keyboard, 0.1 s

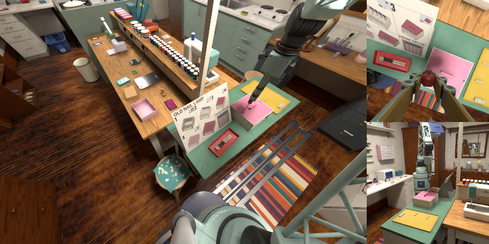R 407 491 506, 0 100 0, 66 0 75, 31. Base. Camera 1565, 0 83 55, 100 0 0

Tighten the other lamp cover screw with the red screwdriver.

> q9 x31
